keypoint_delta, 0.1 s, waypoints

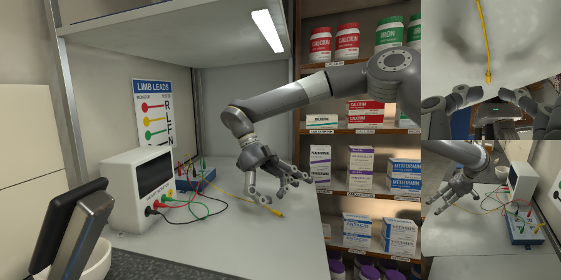R 169 308 613, 32 86 -39, 86 -10 50, 25, tips 0 -25 157, 30 125 157, 0 23 160, -30 125 157. Base. Camera 352, -1 19 98, 100 6 0

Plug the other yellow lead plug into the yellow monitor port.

R502529496503500502495501497t500500500i500500500m500500500r500500500 B500500500
